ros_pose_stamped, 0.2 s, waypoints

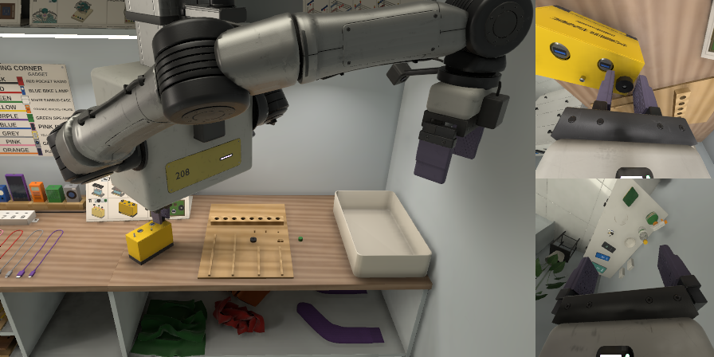R 578 32 723, 0 0 -100, 0 100 0, 94. L -389 137 122, 0 0 -100, -27 96 0, 32. Base. Camera 735 -486 944, -60 64 -47, 72 69 2
right_pose: {position: {x: 0.5782, y: 0.0324, z: 0.7230}, orientation: {x: 0.000, y: -1.000, z: -0.001, w: 0.000}}
right_gripper: {position: 0.0940}
left_pose: {position: {x: -0.3888, y: 0.1371, z: 0.1218}, orientation: {x: -0.137, y: 0.991, z: 0.000, w: 0.001}}
left_gripper: {position: 0.0315}
base: {forward: 0.0000, left: 0.0000, turn_left: 0.000}

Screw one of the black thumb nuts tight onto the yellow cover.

right_pose: {position: {x: 0.5786, y: 0.0317, z: 0.7231}, orientation: {x: 0.000, y: -1.000, z: 0.000, w: 0.000}}
left_pose: {position: {x: -0.3873, y: 0.1361, z: 0.1214}, orientation: {x: -0.136, y: 0.991, z: -0.001, w: 0.001}}
left_gripper: {position: 0.0000}
base: {forward: 0.0000, left: 0.0004, turn_left: 0.000}
